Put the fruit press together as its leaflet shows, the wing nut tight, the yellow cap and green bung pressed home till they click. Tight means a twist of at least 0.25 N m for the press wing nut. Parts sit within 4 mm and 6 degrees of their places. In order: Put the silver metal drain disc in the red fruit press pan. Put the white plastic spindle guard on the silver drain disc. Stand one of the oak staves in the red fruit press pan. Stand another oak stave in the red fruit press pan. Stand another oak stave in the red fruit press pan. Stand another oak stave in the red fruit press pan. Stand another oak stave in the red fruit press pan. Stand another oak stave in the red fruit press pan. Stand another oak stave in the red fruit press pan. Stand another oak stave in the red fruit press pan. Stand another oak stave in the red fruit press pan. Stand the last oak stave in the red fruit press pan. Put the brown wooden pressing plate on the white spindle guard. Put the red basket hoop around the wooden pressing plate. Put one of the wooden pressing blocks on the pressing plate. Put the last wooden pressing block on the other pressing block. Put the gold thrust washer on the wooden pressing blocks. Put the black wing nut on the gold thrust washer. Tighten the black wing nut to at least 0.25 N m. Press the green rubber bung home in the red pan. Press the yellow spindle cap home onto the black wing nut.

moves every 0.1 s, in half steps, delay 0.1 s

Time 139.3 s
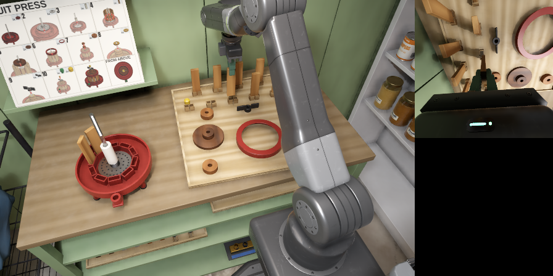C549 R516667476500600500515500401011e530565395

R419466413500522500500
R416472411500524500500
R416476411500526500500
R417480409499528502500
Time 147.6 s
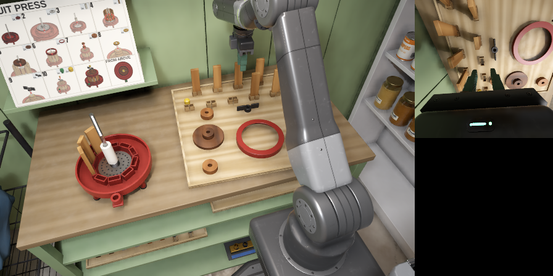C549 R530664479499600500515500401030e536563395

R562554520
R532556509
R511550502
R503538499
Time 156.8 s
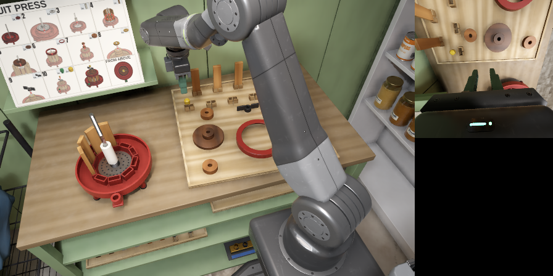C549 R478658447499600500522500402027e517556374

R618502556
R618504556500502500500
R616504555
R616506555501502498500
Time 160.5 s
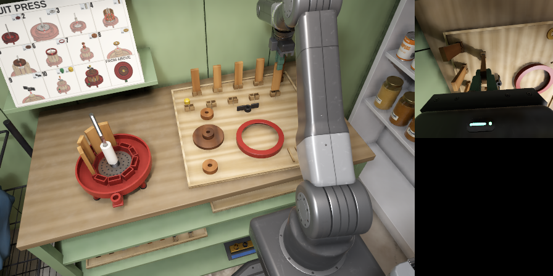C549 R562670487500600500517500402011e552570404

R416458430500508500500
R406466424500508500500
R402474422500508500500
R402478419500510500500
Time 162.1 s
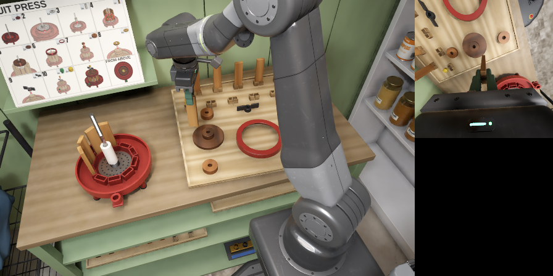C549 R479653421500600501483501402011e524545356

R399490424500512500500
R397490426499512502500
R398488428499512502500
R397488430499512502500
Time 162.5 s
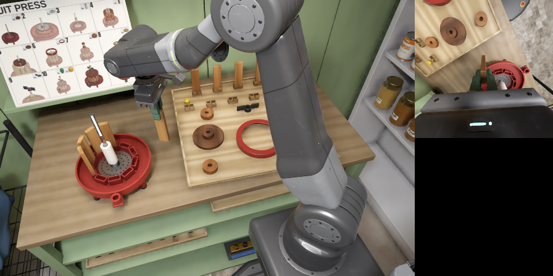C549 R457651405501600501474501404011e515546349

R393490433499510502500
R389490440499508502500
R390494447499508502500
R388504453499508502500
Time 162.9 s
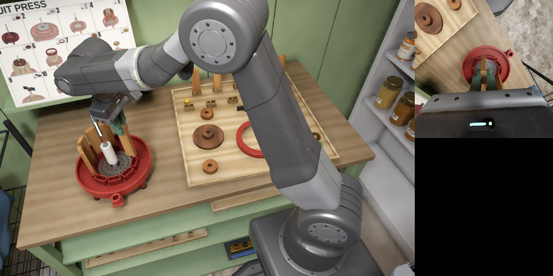C549 R432649390501600501466501406011e503551345

R401522463499506502500
R430546473
R462556485
R487548495
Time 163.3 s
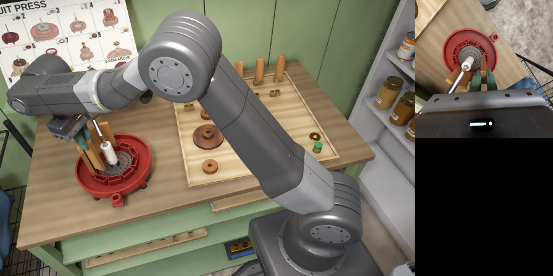C549 R411654382501600500462500408011e489561343

R500532500
hold
R503502499
hold
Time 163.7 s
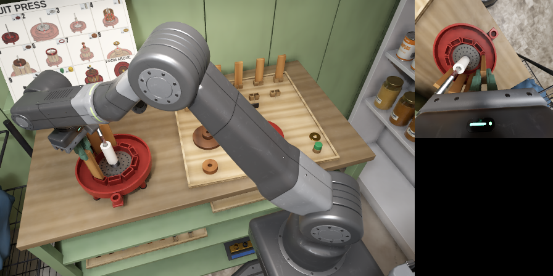C549 R409662381500600500462500407011e485564344

hold
hold
R504498500
R506498501
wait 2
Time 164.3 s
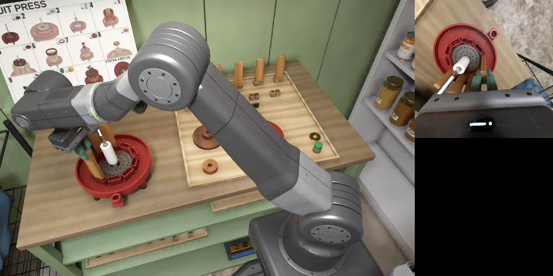C549 R409662381500600500462500407011e485564344

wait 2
R503502499
R504506500
R504508500
R503508499
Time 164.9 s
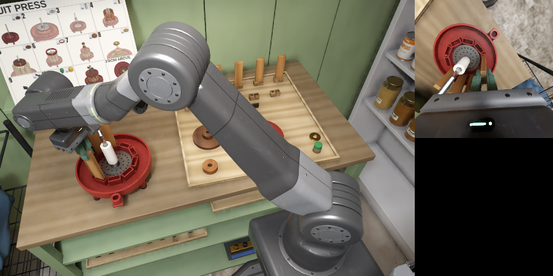C549 R410663381500600500462500407011e485565344

R501510498
R503510499
R503510499
R503508499
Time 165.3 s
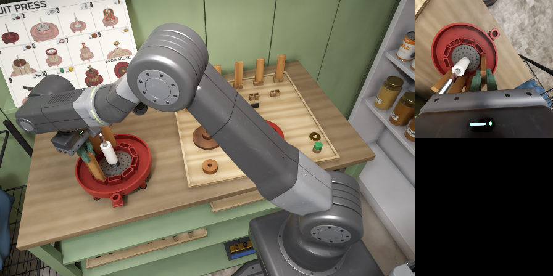C549 R410665381500600500462500407011e485565344

R503510499
R504510498
R504508498
R503508499
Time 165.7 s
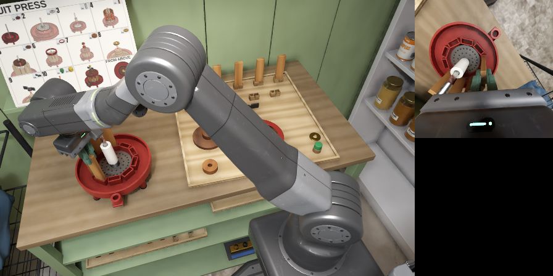C549 R410668381500600500462500407011e484566344

R503508499
R503504499
hold
hold
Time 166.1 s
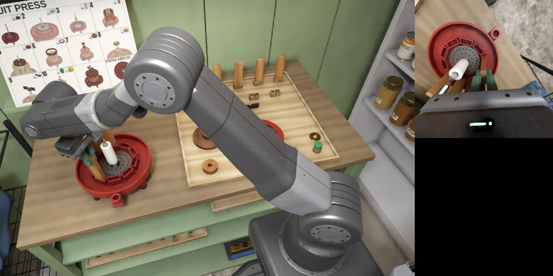C549 R410669381500600500462500407011e483567344

R503500499500500500515
R503500499500500500513
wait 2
R503492499
R503472499
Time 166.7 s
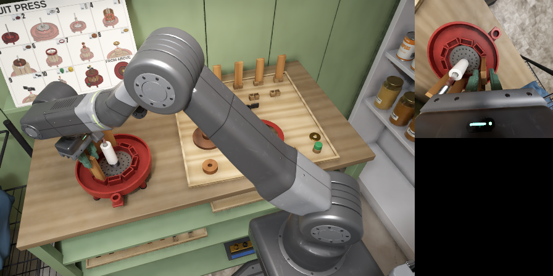C549 R410670381500600500462500407024e483567344

R503448499
R509420501500498500500
R519404504500494500500
R538408511500492500500
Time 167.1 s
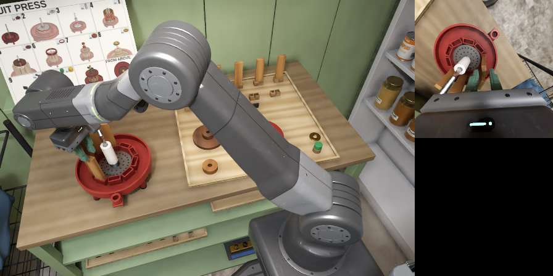C549 R410659382500600500463500407024e487563344

R560428521501492498500
R583460533501490498500
R598490546500488500505
R596506566500488500500
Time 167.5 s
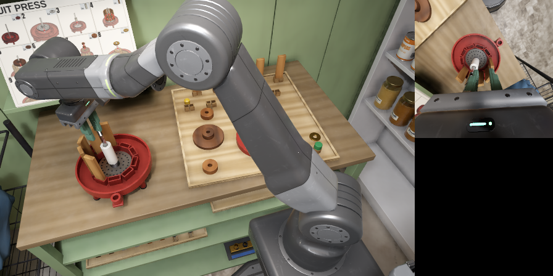C549 R422644386500600500469500405024e499554344

R587514581500486500503
R575518593498484499500
R569516599501484498500
R564516605501484498500
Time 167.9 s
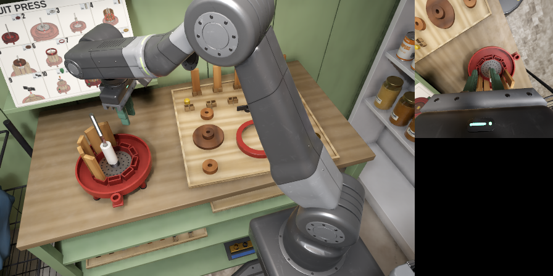C549 R441647403500600499479499402029e508550351

R559516604500484500500
R555516607500484500503
R553516608503484499500
R551516611503484499500
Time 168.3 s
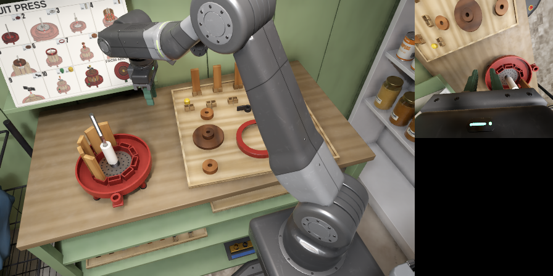C549 R454651427500600499492499400027e509554363

R549516610500484500500
R549516610500486500500
R547518609502486501500
R547520609502486501500
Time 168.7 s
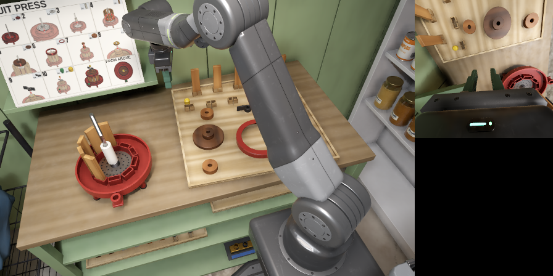C549 R465655452500600499504499400030e509562378

R547524609503488499500
R547528609503490499500
R545534605502490501500
R543544597500492500500
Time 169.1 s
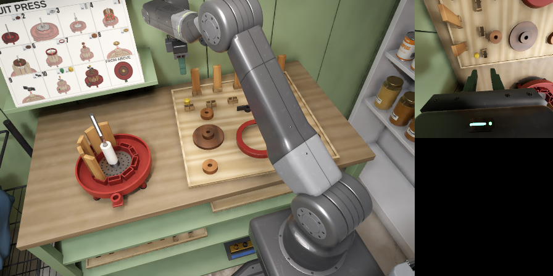C549 R475660476500600500513500401030e510575394

R536552581500496500500
R522558550502498501500
R511556520
R503546502
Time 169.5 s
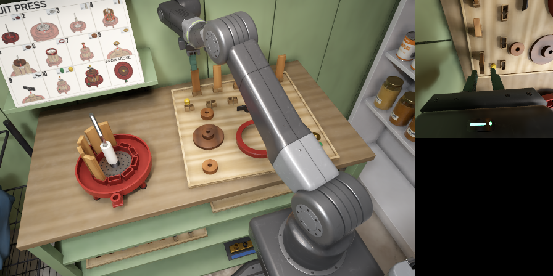C549 R482672494500600499518499402030e511593408

R501536498
R501520498
hold
hold
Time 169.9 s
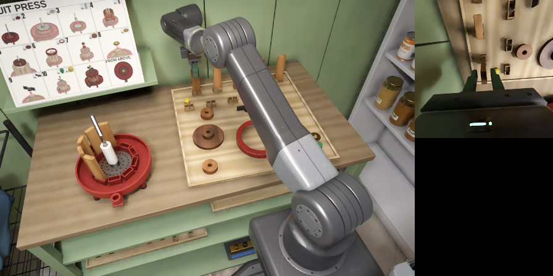C549 R483680495500600500518500402030e511596410

hold
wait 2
R499498497
hold
hold
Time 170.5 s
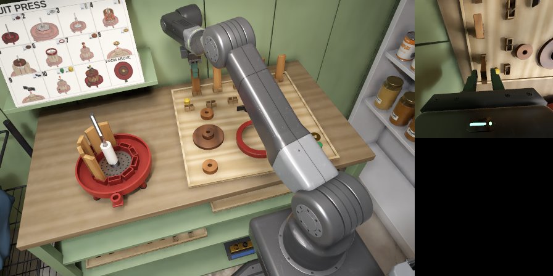C549 R482680494500600500518500402030e511596410

hold
R502498497500500500470
hold
hold
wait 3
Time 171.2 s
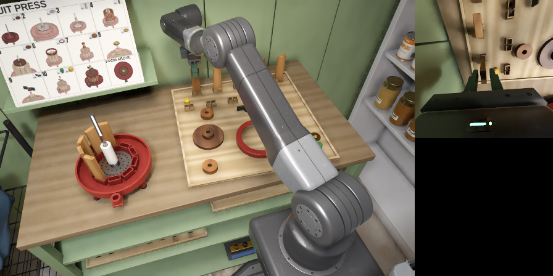C549 R482680494500600500518500402015e511596409

hold
hold
R503492499
R503472499
R500454496
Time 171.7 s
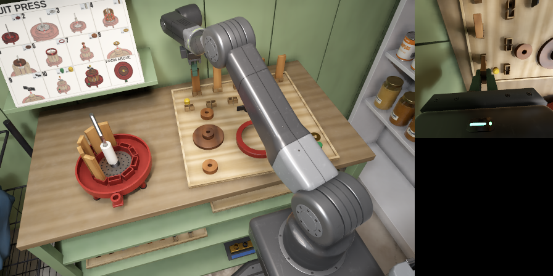C549 R482679494500600500518500402011e511596409

R496446486500502500500
R490448473500504500500
R478456443500508500500
R462464415500512500500
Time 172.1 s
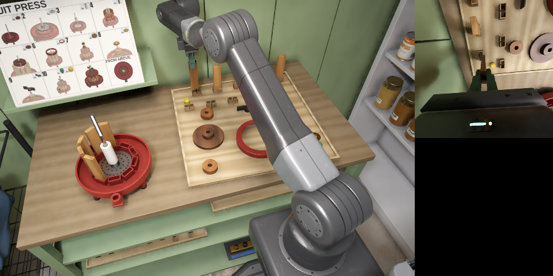C549 R480668490500600500515500401011e511590406

R452470395500516500500
R449476389500520500500
R447480390500522500500
R443480392498524499500
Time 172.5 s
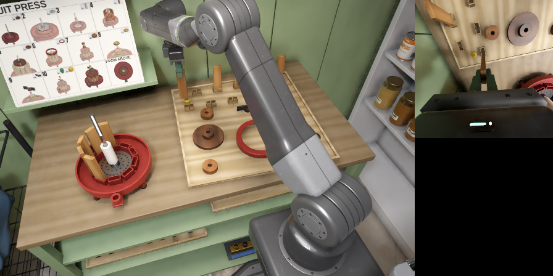C549 R469662468500600501502501400011e509573391

R437480394497524501500
R433482398499524502500
R428482402500524500500
R421482405500524500500
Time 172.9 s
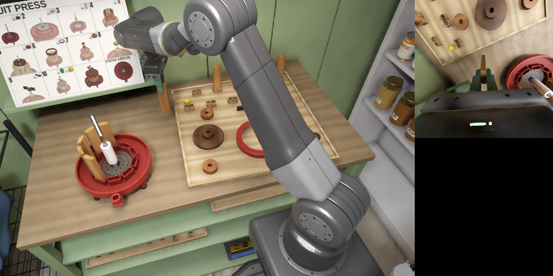C549 R455659445500600500483500401011e505564377

R417480409499522502500
R415484413499520502500
R414488417500518500500
R420496423500514500500
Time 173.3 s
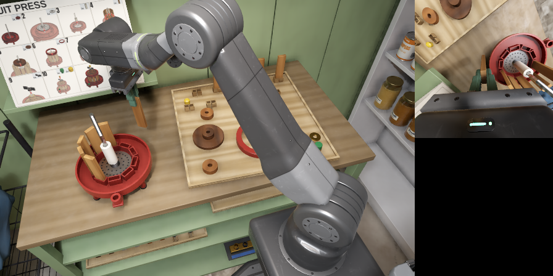C549 R435655425500600500467501406011e498562366

R438508440499508502500
R457518459
R480528479
R497528494
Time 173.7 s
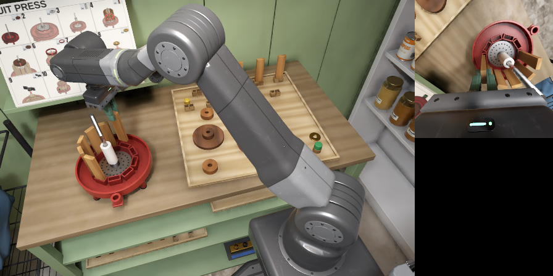C549 R422658414500600500462500407011e491565360

R503516499
hold
R504498498
hold
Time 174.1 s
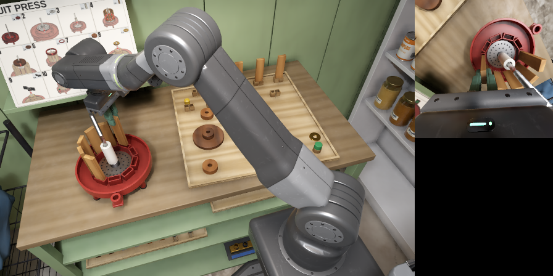C549 R422662414500600500462500407011e489567360

hold
R503500499500502500500
R504504500
R504508500
R503508499
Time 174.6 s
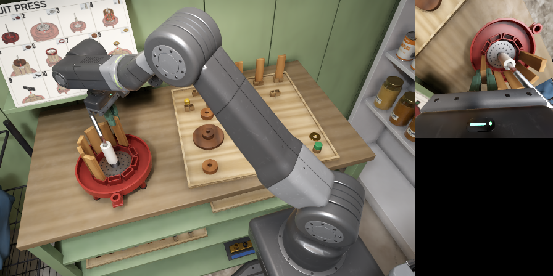C549 R422662414500600500461500408011e489567360

R503508499
R504510498
R504510498
R503508499
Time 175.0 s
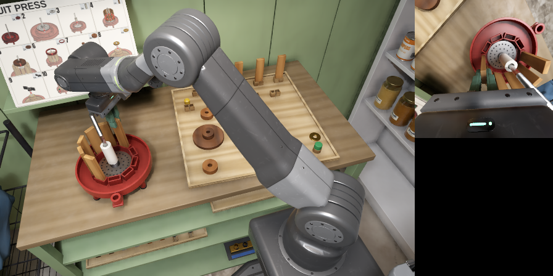C549 R423665414500600500462500408011e489568361

R503508499
R503510499
R504508498
R502508497
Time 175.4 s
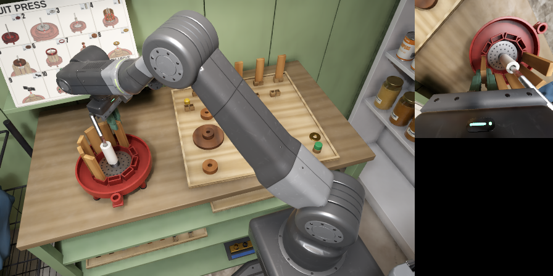C549 R423667414500600500462500408011e488569361

R501508498
R503506499
R503502499
hold
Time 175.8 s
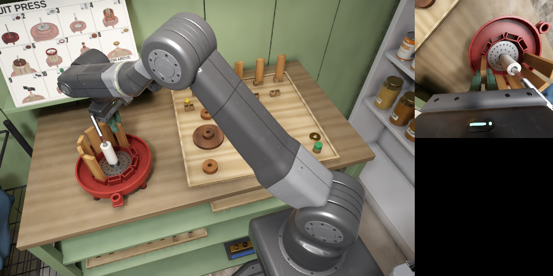C549 R422669414500600500462500408011e487569361

hold
R504500498500500500515
R504500498500500500513
hold
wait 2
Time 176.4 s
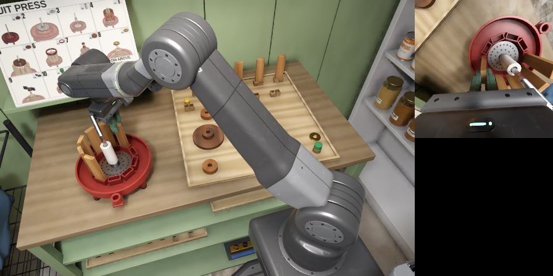C549 R423670414500600500462500408017e487569361

hold
R503486499
R503464499
R504452500
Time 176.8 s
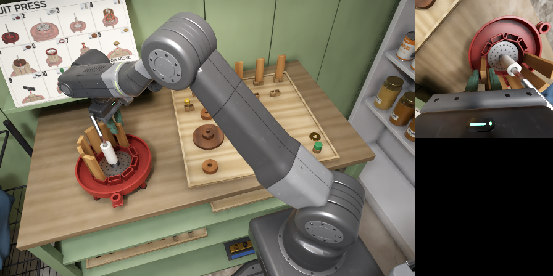C549 R423669414500600500462500408024e487569361

R509456505500498500500
R523468520500496500500
R543476541500494500500
R563482563500492500500
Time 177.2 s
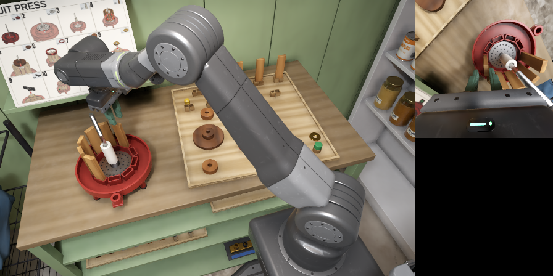C549 R425660416500600500463500407024e491566361

R579490579500488500500
R586494586500484500505
R588496587500482500500
R586498586500480500504
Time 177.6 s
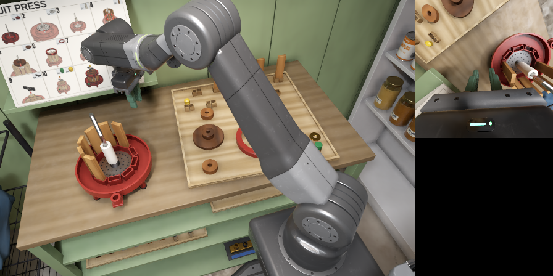C549 R440658433500600500472500404024e498564369

R586502586501480498500
R588502587503480499505
R588502587502480501500
R588504587500478500500
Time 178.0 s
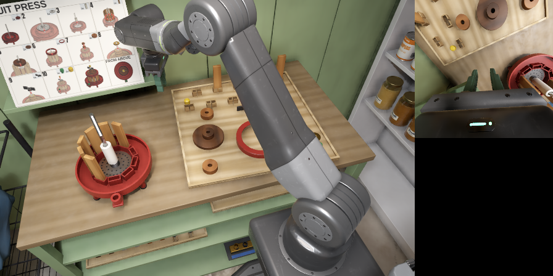C549 R459658452500600500487500401028e506565379

R585506587501478498500
R586508586501480498500
R586510586500482500500
R586514586502484501500
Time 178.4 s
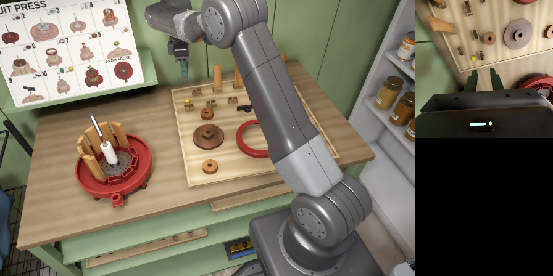C549 R478660471500600500503500400029e513570391

R586518586502484501500
R582526581500486500504
R573536573501490498500
R555546553503494499500
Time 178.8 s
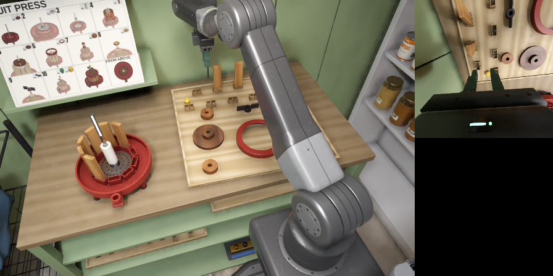C549 R497665490500600499515499401029e520581404

R530554527
R513552510500500500497
R503544502
R501528498
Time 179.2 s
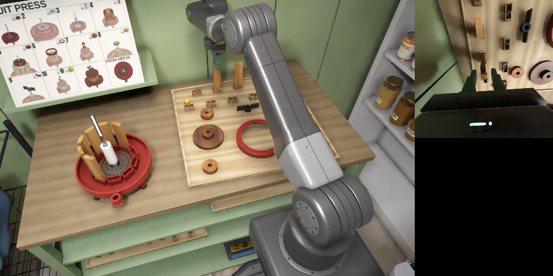C549 R505676498500600499518499402033e522590412

R499510497
hold
hold
hold
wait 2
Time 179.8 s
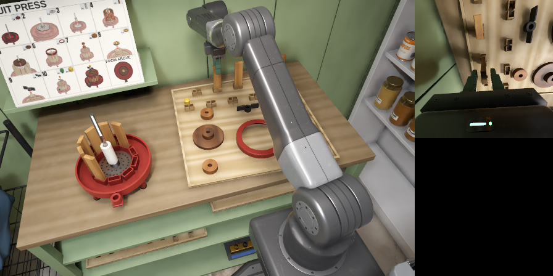C549 R505680498500600500518500402030e522591412

R501498498502500501470
hold
R502498497500500500500
hold
hold
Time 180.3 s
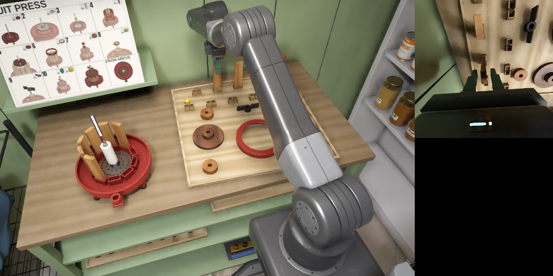C549 R505680498500600500518500402021e522591412

hold
R501486498
R501464498
R499452495
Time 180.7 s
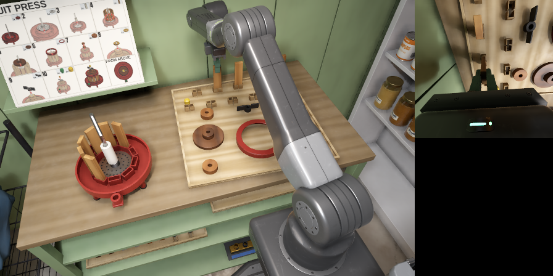C549 R505679498500600500518500402011e522591412

R494456490
R482462471
R462466445
R447468420
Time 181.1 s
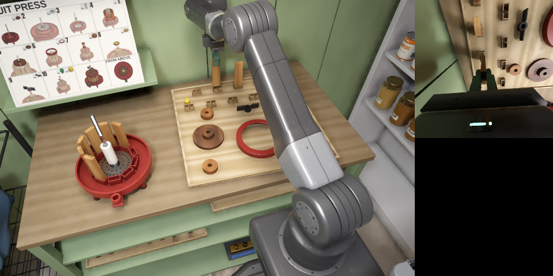C549 R503670496500600500518500402011e522585408

R436470404500498500500
R430472398
R427474395498498499500
R429476396
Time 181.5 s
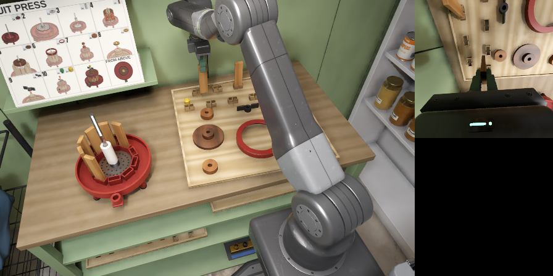C549 R489664476500600501519501402011e517571394

R429478396
R429480396499498502500
R429480396
R429480396500498500500
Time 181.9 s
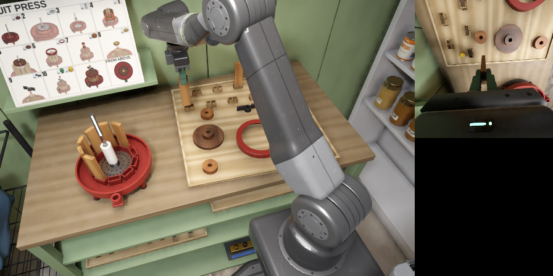C549 R473659454500600500520500402011e512561379

R429480396500498500500
R429482396
R429484396499498502500
R429486396497496501500
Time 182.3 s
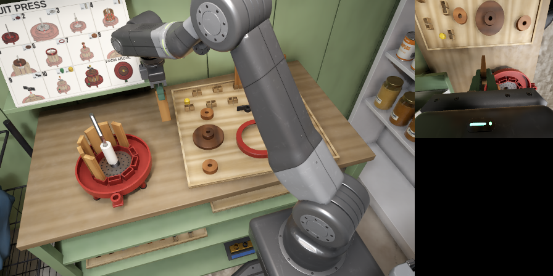C549 R456655431500600501521501402011e508555365

R429484396
R429488396500498500500
R430490394
R431496397
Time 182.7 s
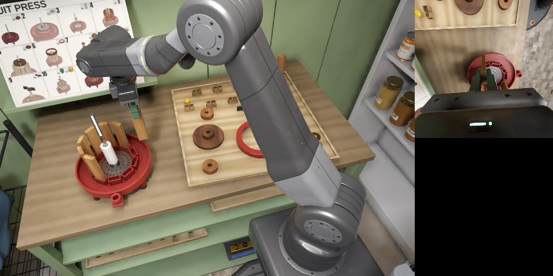C549 R440653408501600500523500403011e503554354

R431502397499498502500
R438514408
R454526429
R473534456
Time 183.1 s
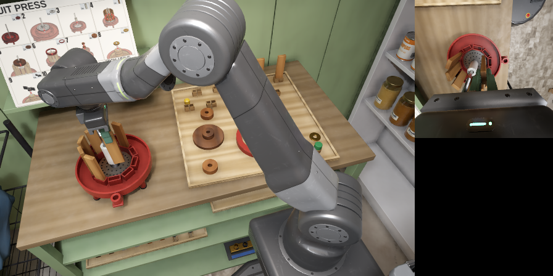C549 R424654386500600500524500403011e497555344

R490536482
R499528497
R503512499
R503502499
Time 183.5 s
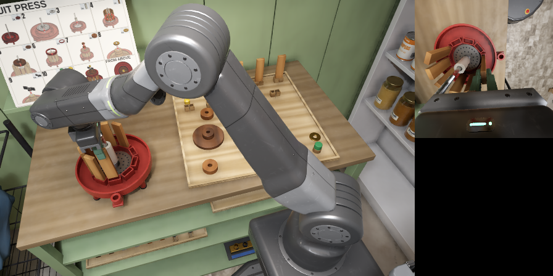C549 R420661380500600500524500403011e493558343

hold
hold
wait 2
R504498500
hold
